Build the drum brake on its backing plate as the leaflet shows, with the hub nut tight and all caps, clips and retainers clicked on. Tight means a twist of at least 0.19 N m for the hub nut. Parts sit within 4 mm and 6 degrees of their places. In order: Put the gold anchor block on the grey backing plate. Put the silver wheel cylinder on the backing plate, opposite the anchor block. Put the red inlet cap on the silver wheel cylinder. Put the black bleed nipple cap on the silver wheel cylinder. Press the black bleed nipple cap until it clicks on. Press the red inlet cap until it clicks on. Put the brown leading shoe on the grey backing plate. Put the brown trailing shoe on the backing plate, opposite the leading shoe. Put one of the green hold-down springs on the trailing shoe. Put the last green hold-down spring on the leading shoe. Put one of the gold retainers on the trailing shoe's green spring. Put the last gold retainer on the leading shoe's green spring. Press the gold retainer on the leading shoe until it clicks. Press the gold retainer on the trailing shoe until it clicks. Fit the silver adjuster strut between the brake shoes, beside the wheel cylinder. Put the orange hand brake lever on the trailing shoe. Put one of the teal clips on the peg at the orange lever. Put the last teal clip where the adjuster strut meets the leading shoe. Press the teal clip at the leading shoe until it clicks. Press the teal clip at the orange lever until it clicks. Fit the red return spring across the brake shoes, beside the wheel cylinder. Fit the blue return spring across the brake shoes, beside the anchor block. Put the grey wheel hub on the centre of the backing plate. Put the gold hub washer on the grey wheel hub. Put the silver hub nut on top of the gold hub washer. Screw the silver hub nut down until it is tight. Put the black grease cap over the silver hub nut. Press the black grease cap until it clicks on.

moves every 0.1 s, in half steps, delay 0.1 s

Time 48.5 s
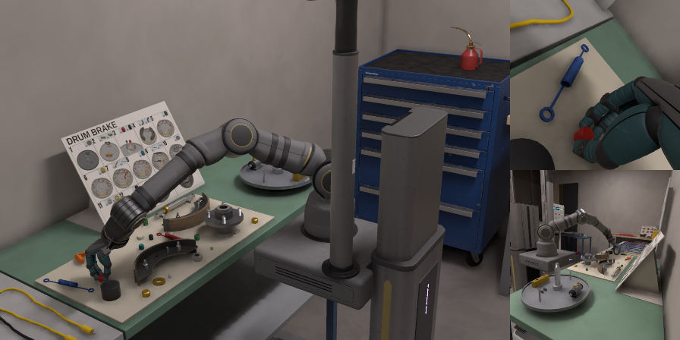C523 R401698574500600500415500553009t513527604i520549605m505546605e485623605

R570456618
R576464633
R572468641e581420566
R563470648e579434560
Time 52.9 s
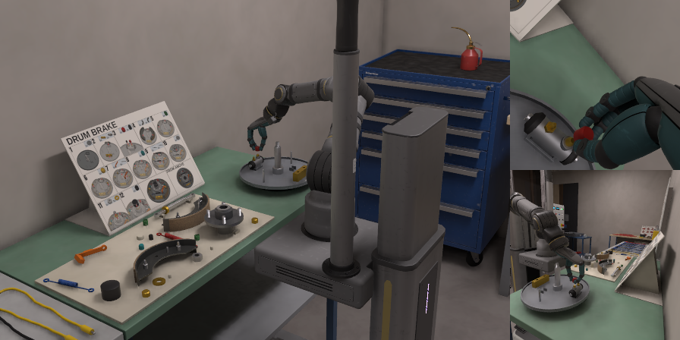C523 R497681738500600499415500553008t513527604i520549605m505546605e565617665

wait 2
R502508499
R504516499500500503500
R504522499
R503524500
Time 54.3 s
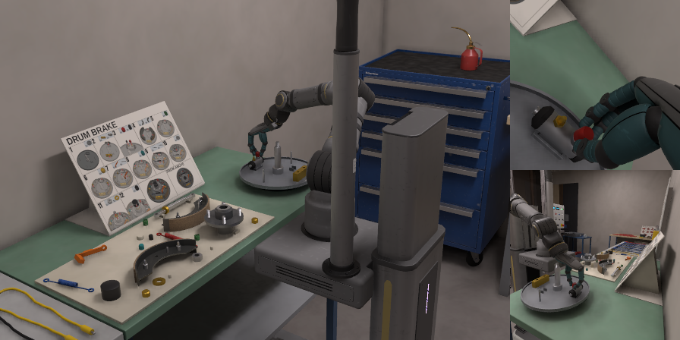C523 R497686738499600499415499553008t513527604i520549605m505546605e565619666

Rt500499500i500501500m500501500
Rt500499500i500501500m500501500
Rt500498500i500502500m500502500
Rt500498500i500503500m500503500
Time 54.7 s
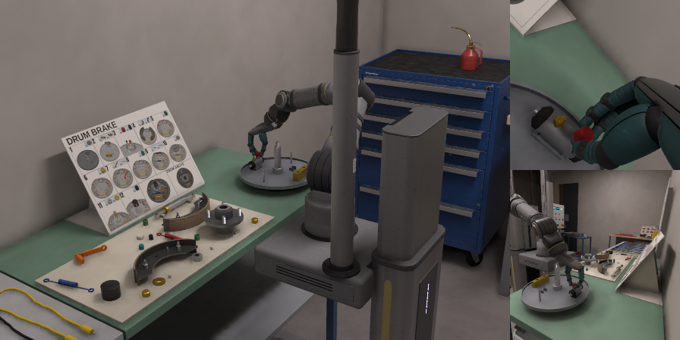C523 R497685738499600499415499553011t513525604i520551606m505548606e565619666

Rt500494500i500506500m500508500
Ri500506500m500510500
Rt500497500
hold
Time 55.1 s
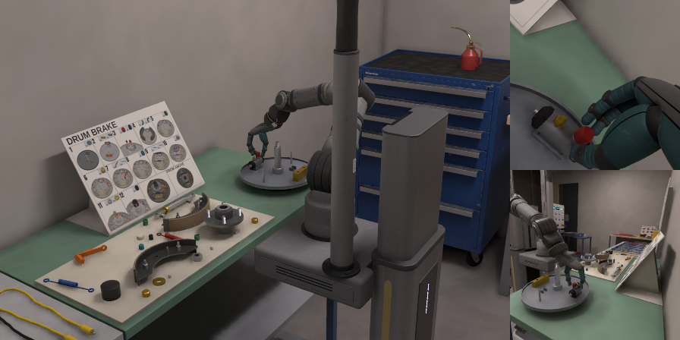C523 R497686738499600499415499553023t513520605i520556606m505556606e565619666

hold
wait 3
R491470484500504500500t500502500i500499500m500498500
R476446465500510500500
R449444436500520500500
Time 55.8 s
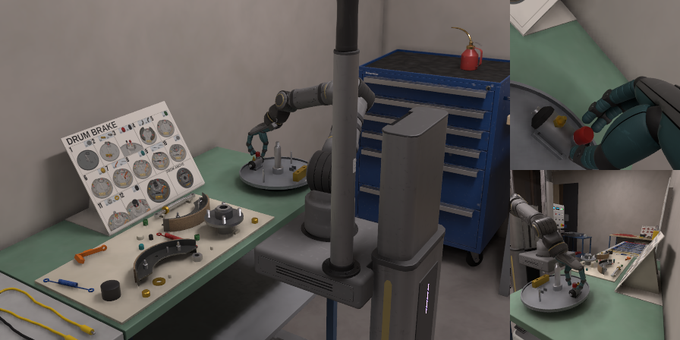C523 R497685738499600499415499553025t513520605i520558606m505558606e565619665

R422462414499528498500
R390486413499534498500
R371498423499538498500
R358502430500538500500
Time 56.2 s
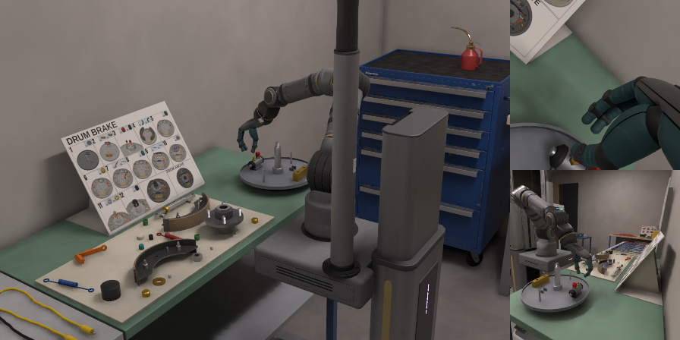C523 R487678727499600499422500563022t513522605i520557606m505557606e558606658

R355500429502536499500e369464457
R358496420503534500500
R365496409503532500500
R375498396501532502500
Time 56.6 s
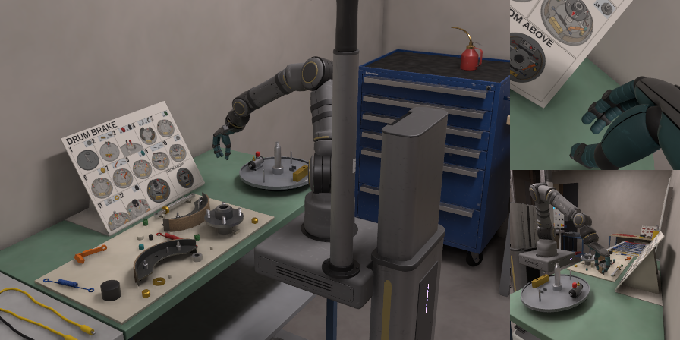C523 R466679717500600499436501576022t513522605i520557606m505557606e539600651

R384498385500530500500
R394500375500530500500
R404500367502528499500
R418502359502528499500
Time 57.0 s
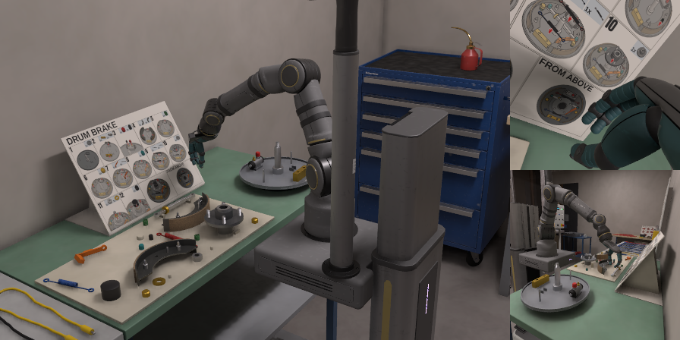C523 R448679701500600499448501586022t513522605i520557606m505557606e525598643

R428504353502528499500e453502458
R445506348500530500500
R457508344500532500500
R470510342500532500500
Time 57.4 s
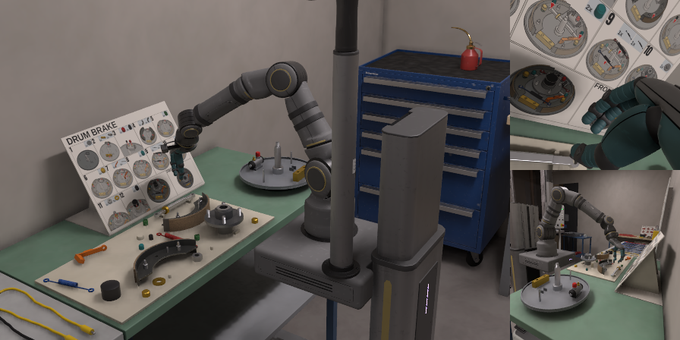C523 R437679679500600500461500592022t513522605i520557606m505557606e517598636

R483512339500534500500
R490516339500534500500
R491520340500536500500
R472522348502536499500
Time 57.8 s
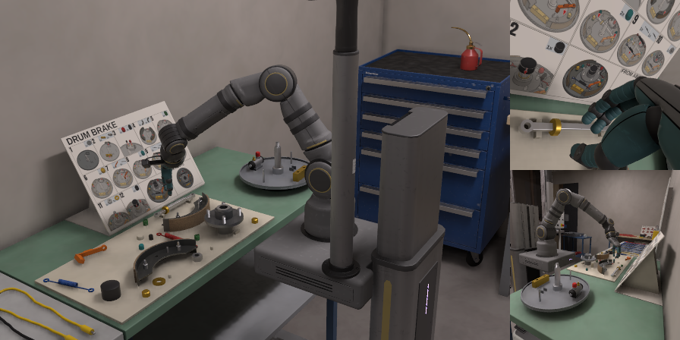C523 R433681655499600500478500598022t513522605i520557606m505557606e511598630

R452526358500536497500
R443534380500532497500e407572468
R447542404499526498500
R465536438
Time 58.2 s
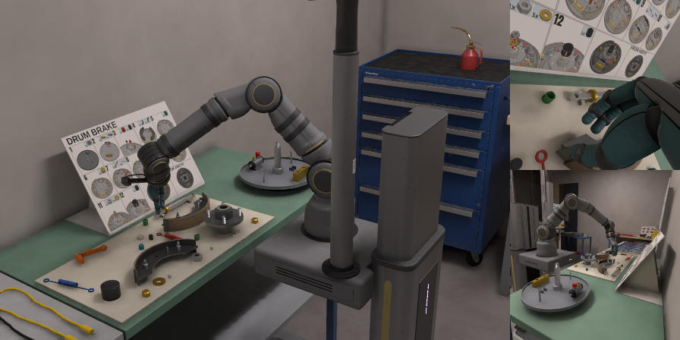C523 R427685633500600500496500600022t513522605i520557606m505557606e500605624

hold
hold
R499502498500502500500
hold
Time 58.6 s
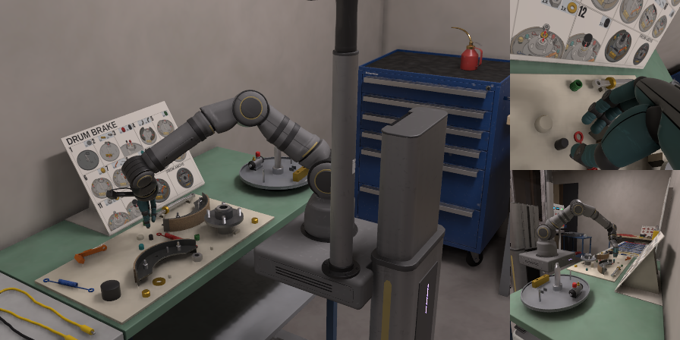C523 R423689625500600500503500600022t513522605i520557606m505557606e493612621

hold
hold
R500518503
R500536503
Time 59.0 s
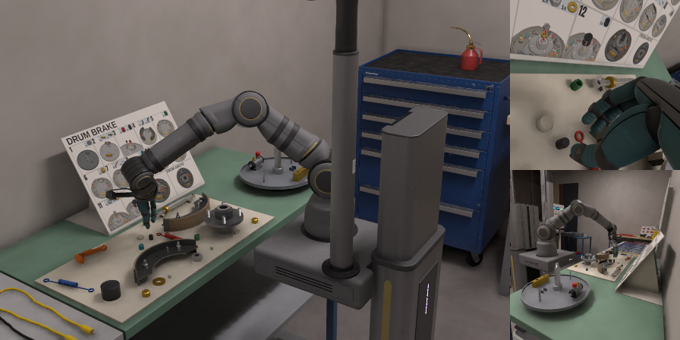C523 R422689625501600500504500600022t513522605i520557606m505557606e493612621

R500550503
R500552503
R501546502
R501538502
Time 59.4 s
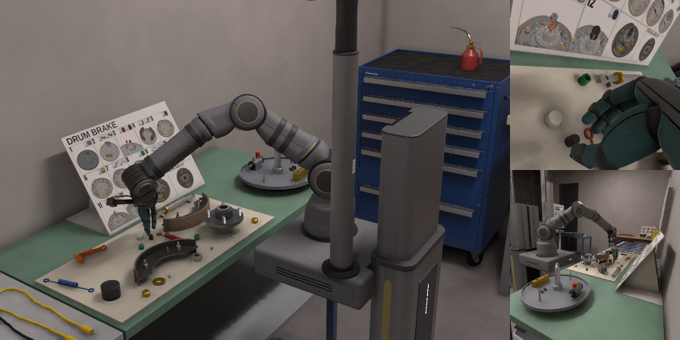C523 R422695625501600500504500600022t513522605i520557606m505557606e491614621

hold
hold
R501504502
hold
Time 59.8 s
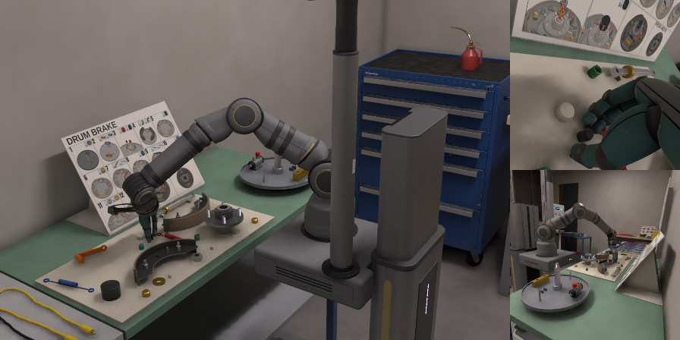C523 R422700625501600500504500600022t513522605i520557606m505557606e489616621

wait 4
R502498503
hold
hold
R502500503
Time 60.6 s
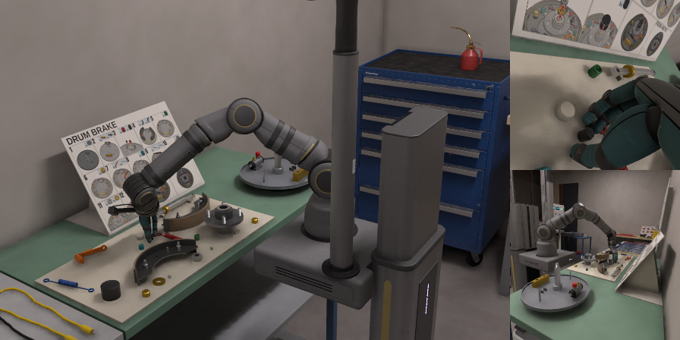C523 R422700625501600500504500600022t513522605i520557606m505557606e490616621

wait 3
Rt500505500i500494500m500494500
hold
Ri500494500m500494500
Rt499505500i500493499m500494499
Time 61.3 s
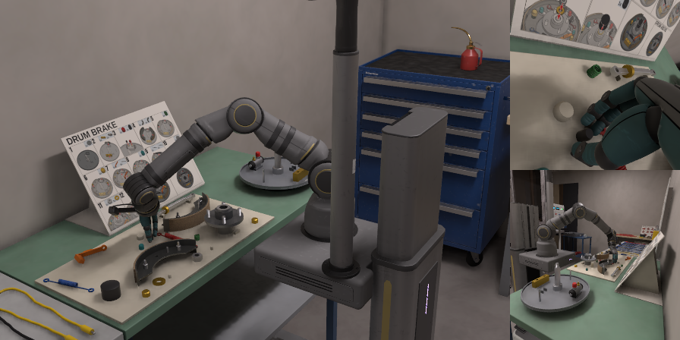C523 R423700626501600500504500600016t513525605i520554606m505553606e490616621

Rt499504500i500493500m500494500
Rt500504500i500493500m500494500
Rt500502500i500494500m500495500
Rt500504499i499497499m500499499
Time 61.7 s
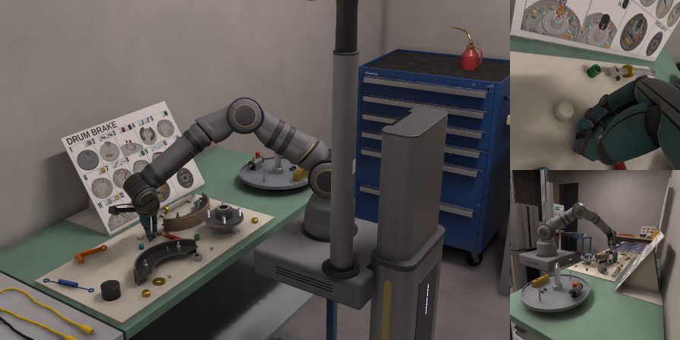C523 R423700626501600500504500600006t513528605i521548606m505547606e490616621

Rt501508497i498496498m500498498
Rt501511496m500497497
Ri499496498
Ri499494498m499495498
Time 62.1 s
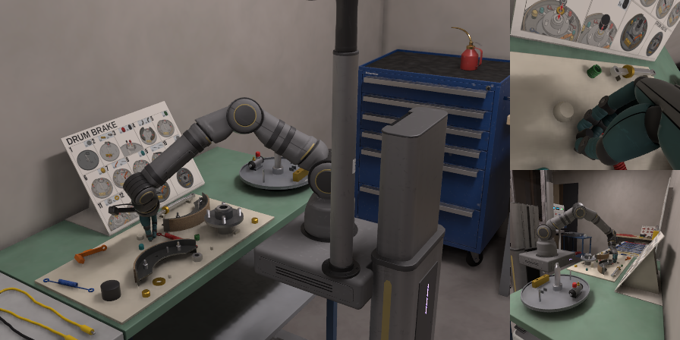C523 R423700626501600500504500600004t513530604i520547606m506546605e490616621

Rt501508498
hold
hold
R504470505498498501500
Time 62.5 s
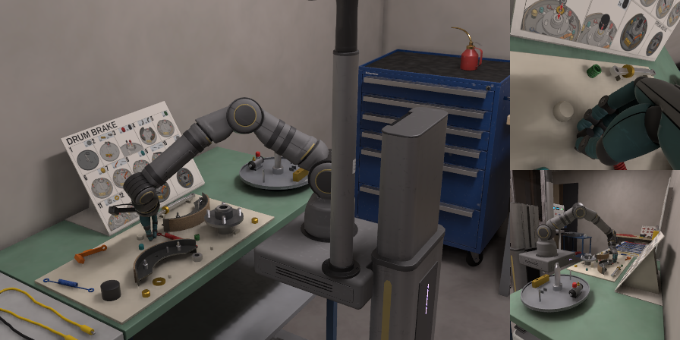C523 R423700626501600500504500600003t513530604i521547606m505545605e490616621

R508442514500496503500
R526416541501490502500
R545412572501482502500
R556426603500472500500e592420538
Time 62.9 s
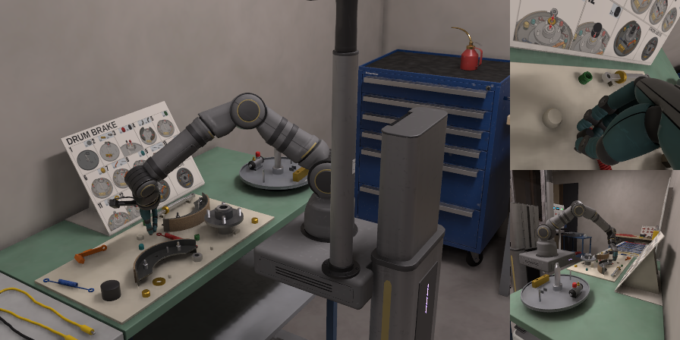C523 R424694627500600500502500600003t513530604i520546606m505545605e493612622

R557448627500466500500e594430541
R540466645500462500500e578450543
R522476654502462499500e560470542
R510480658503462500500
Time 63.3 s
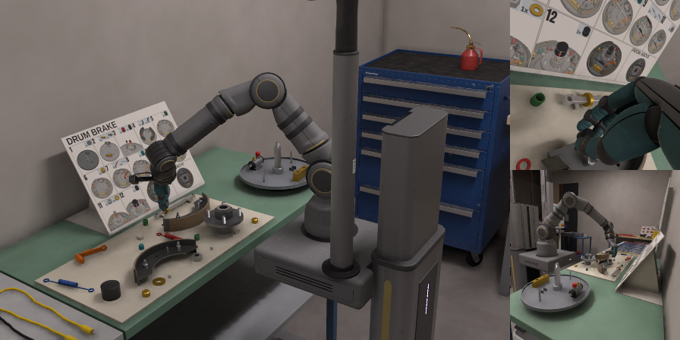C523 R431685644499600500487500599003t513530604i520546606m505545605e506601627

R510482661501464502500
R521484663501466502500
R533482661501468502500
R546484656501470502500
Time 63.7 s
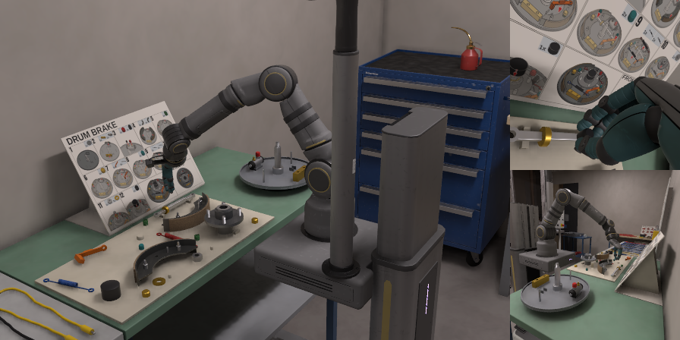C523 R433682667499600500468499595003t513530604i520546606m505545605e513599634

R557484653501470502500
R572486647501470502500
R582486641502470503500
R595486634502470503500e572500548
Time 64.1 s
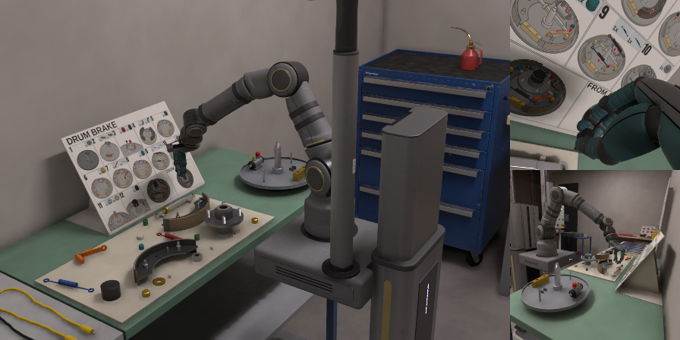C523 R440680690499600500453499588003t513530604i520546606m505545605e519598640

R606488625502470503500e583504552
R617488614501470502500
R627490604501470502500
R635492591501468502500
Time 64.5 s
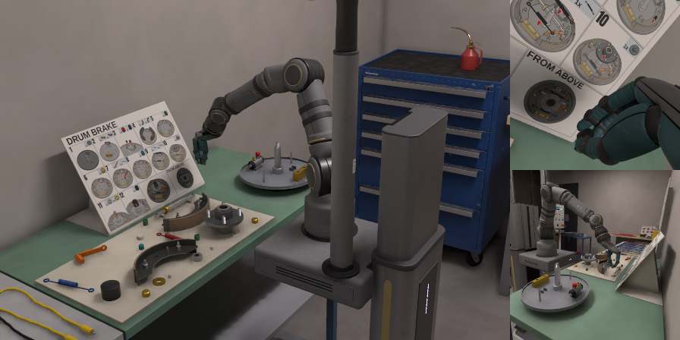C523 R455679709498600501440498580003t513530604i520546606m505545605e530598647

R644494579500464503500
R649496570500462503500t500509497i498494498m501497499
R649498563500460503500
R627508564502464503500e627576541
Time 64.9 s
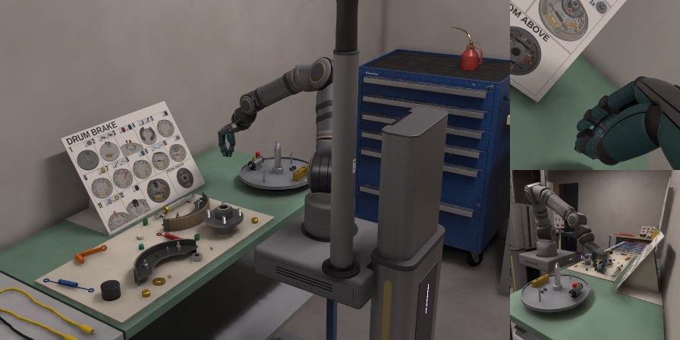C523 R475678722498600500427498569003t512530604i520546606m505545605e549602655

R597520564502468503500e594580544
R560522549e557564535
R531516531500488500500
hold
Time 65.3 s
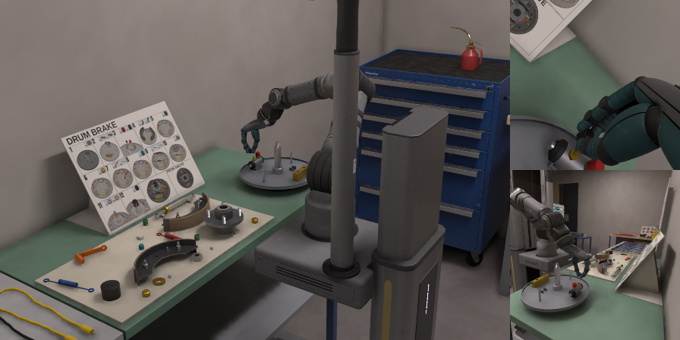C523 R492680731496600500417497555003t512530604i520546606m506546606e565613661

Rt502509498m499496498
hold
hold
hold
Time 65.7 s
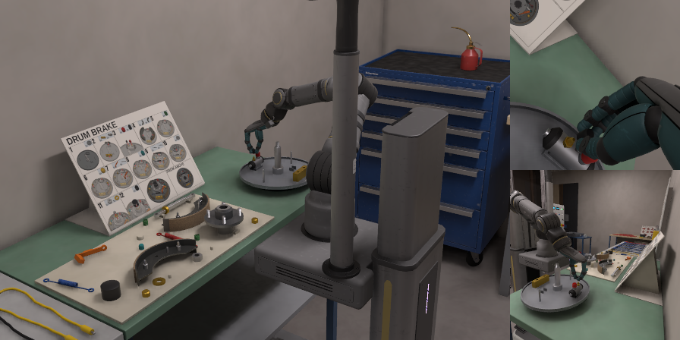C523 R494681733497600500415497553003t512530605i520546606m505546606e566615662

R499500498
R499504498
R498508497500500503500
R498516497
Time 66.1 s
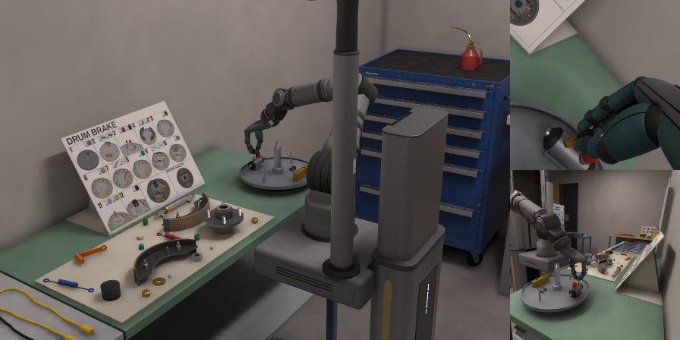C523 R494681732497600500415497553003t512530605i520546606m505546606e566615662

R498520497
R499522498
R499520498
hold
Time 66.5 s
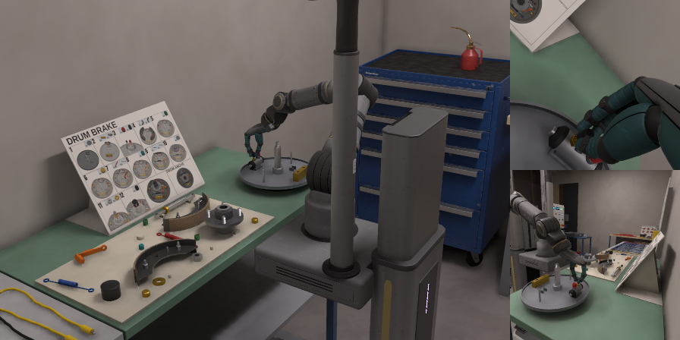C523 R493684732495600500415496553003t512530605i520546606m505546606e567616662

hold
R500504500
hold
hold
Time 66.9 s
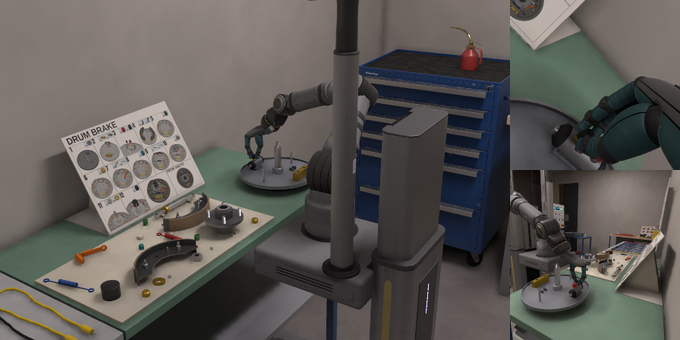C523 R493686732495600500415496553003t512530605i520546606m505546606e567616663

hold
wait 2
R499500498t503509497
hold
hold
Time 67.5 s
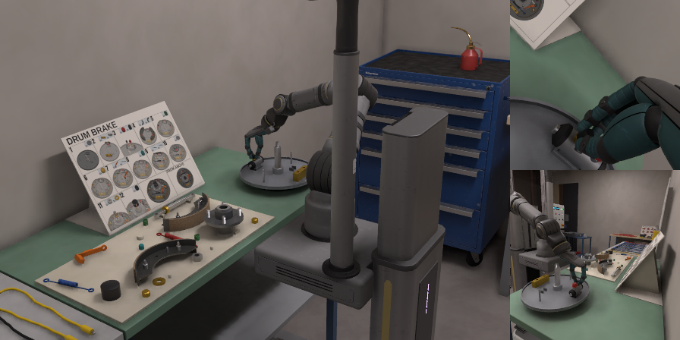C523 R494686732495600500415496553003t512530605i520546606m505546606e567617663

R497500500
hold
hold
Rt501507498i499496498m500497499
Rt500502499i500499499m500499499
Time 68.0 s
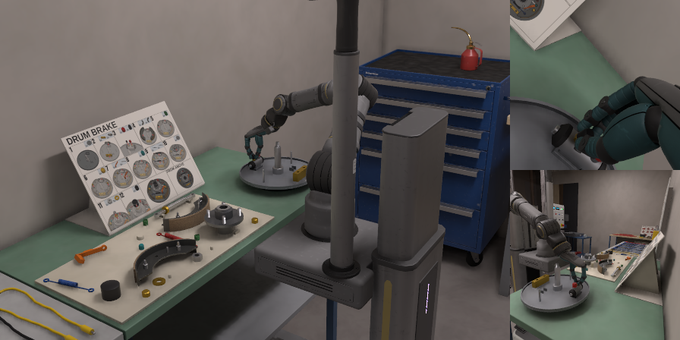C523 R493686732495600500415496553003t513530605i520546606m505545605e567616663

Rt500499500i500501500m500501500
Rt500499500i500501500m500502500
Rt500498500i500502500m500502500
Rt500498500i500503500m500503500
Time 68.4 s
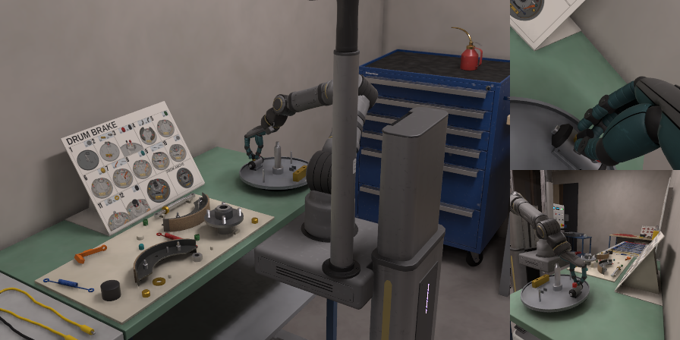C523 R493686732495600500415496553006t512528605i520547606m505546605e567616663

Rt500495500i499507500m500507500
Rt500493500i500509500m500510500
R500500500t500496500i500506500m500507500
hold
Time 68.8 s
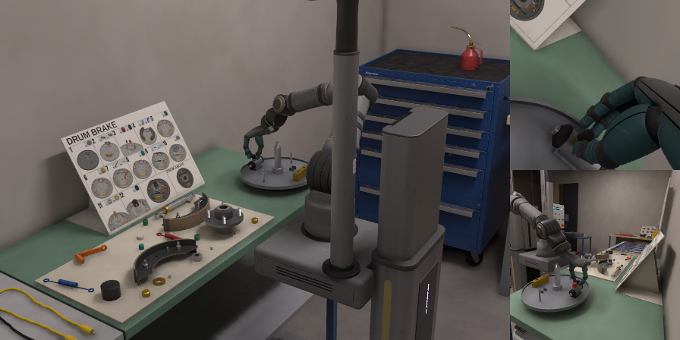C523 R493686732495600500415496553016t512524605i520553606m505553605e567616663

hold
hold
R500496500
R500476500
R500456500
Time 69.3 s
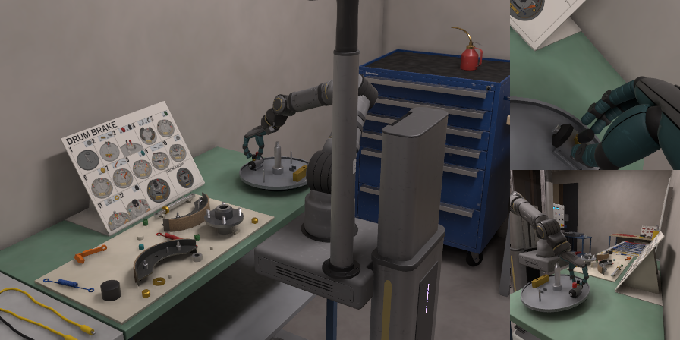C523 R493686732495600500415496553022t512522605i520556606m505556605e567616663

R498456501
hold
R497486500
hold
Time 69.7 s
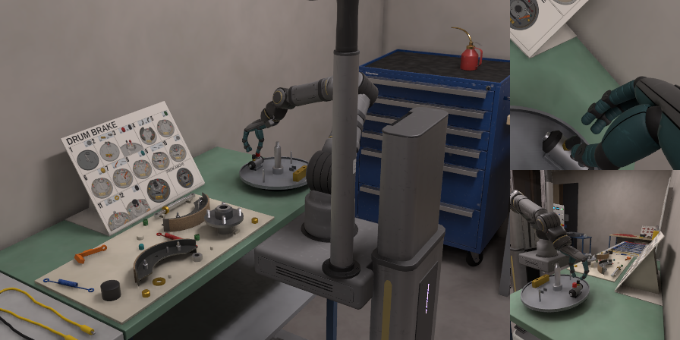C523 R493680732495600500415496553022t512522605i520556606m505556605e566615661

hold
R500498500
Rt501500500
Rt513506500i501511501m500504501
Rt533520493i502531498m501523504
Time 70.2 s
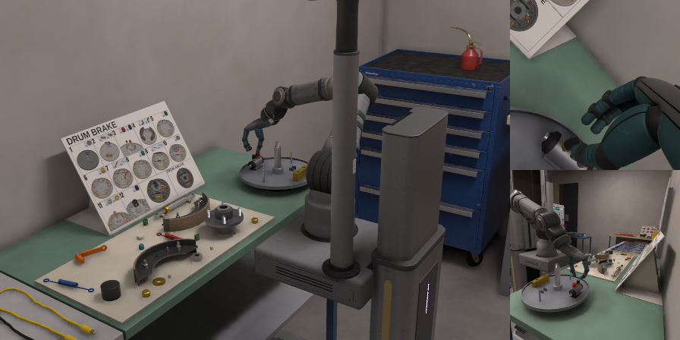C523 R493679732495600500415496553022t513522605i520556606m505556605e566614661

Rt542536480i502553485m500550497
Rt532548467i501551477m499562483
Rt505551461i500532481m498546481
Rt490536472i500514489
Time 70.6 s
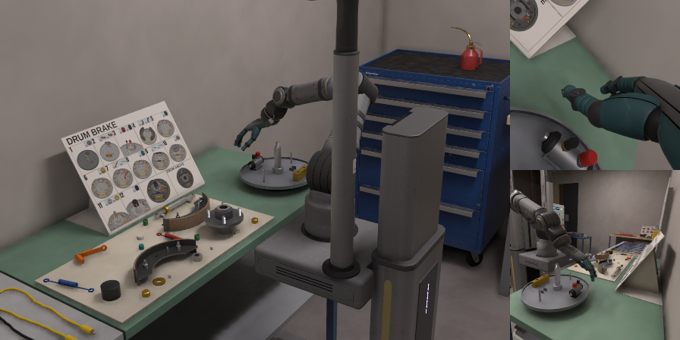C523 R493679732495600500415496553037t559560583i522609592m505610601e566614661

Rt490517487i500506495m499509492
Rt495501501i497494506m499499501
Rt498488508i492469520m499464515
Rt491476511i492441523m500425503
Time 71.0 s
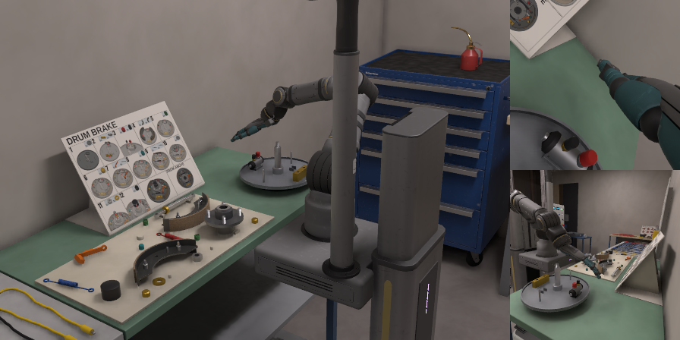C523 R493679732495600500415496553021t549585564i521615588m504623591e566614661

Rt481466507i496434513m502419472
Rt474462498i499449502m502446461
Rt479472496i500474497
Rt487485496
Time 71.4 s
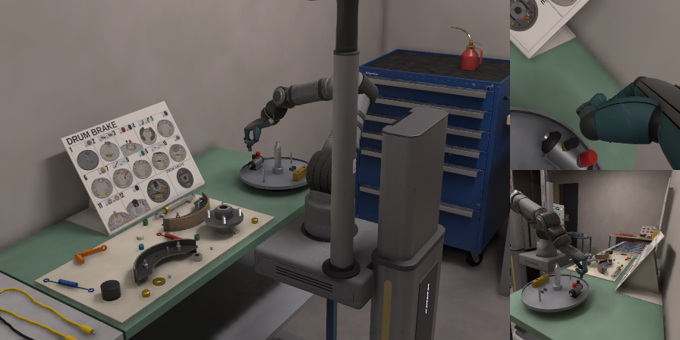C523 R493679732495600500415496553000t528549572i514547606m505538571e566614661

Rt493493498i500496499m500499495
Rt497498498i500497499m500500496
R498500501501500494500
R496498501501500489500t499499499i500498499
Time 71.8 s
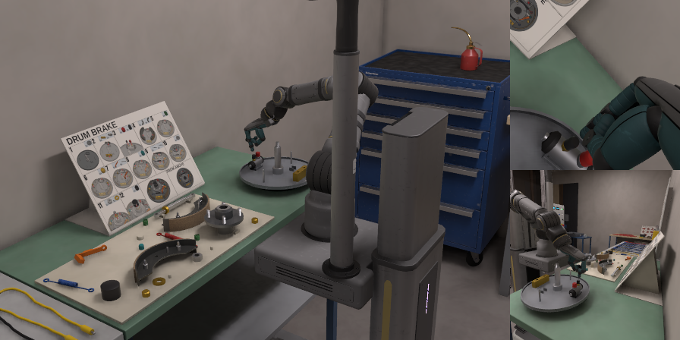C523 R493679732495600500415496553000t519538569i514541605m505536564e566614661

Rt499499499
hold
R498498501
hold
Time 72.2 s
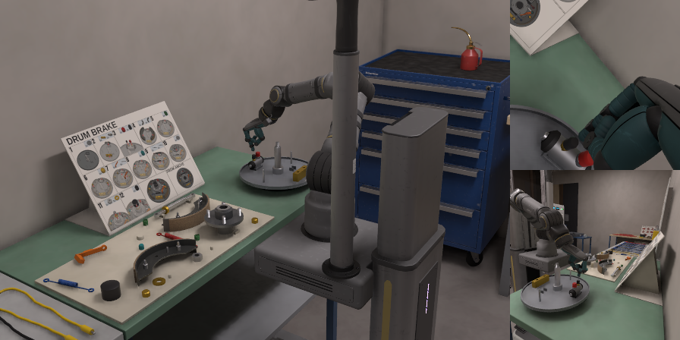C523 R493679732500600501415500553000t518537568i515538604m505536563e564613661

hold
Ri500501501
hold
R500506500
R501514502i500502501
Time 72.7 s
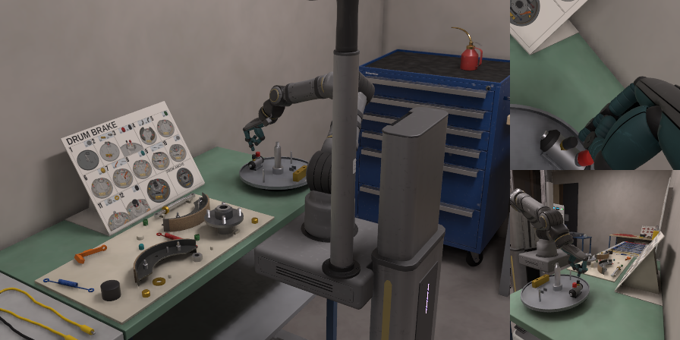C523 R493679732500600501415500553000t518537568i515539604m505536563e564613661

R501518502
R501518502
R501516502
R503514500
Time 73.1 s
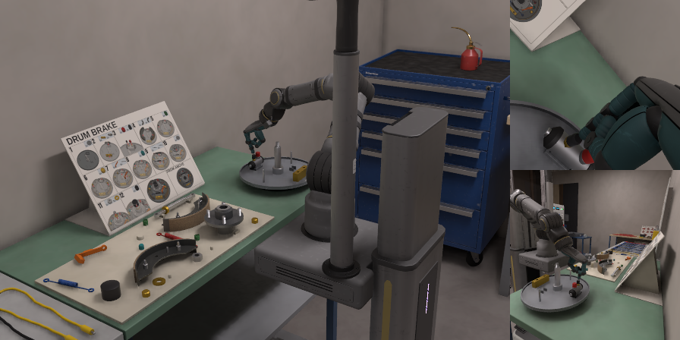C523 R493682732500600500415500553000t518537568i515541605m505536563e564613662

R503514500
R506516501
R506520501
R508522501i500499500
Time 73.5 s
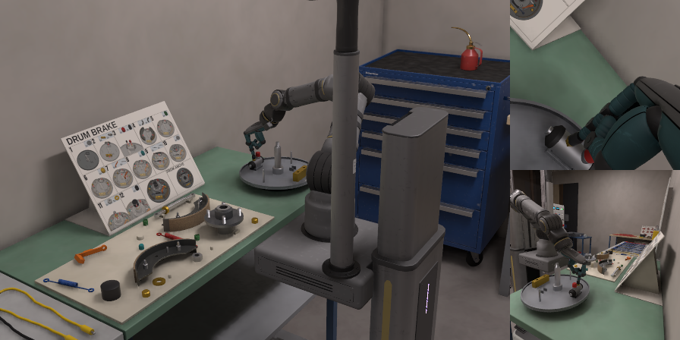C523 R494683732500600501415499553000t518537568i515541605m505536563e564614662

hold
Ri499499500
hold
hold
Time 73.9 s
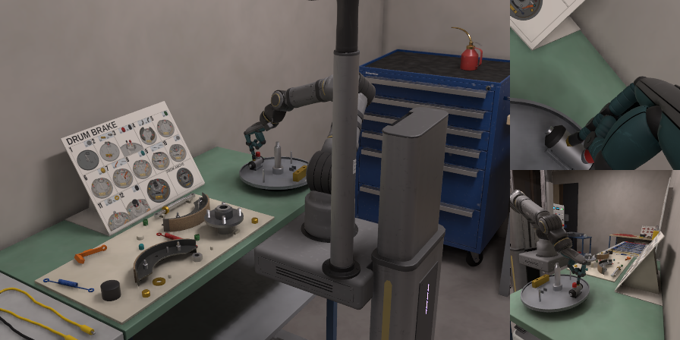C523 R494683732499600501415498553000t518537568i514541605m505536563e565614662

R507522502
hold
R506520501
R503508500
R500496500
R497482500
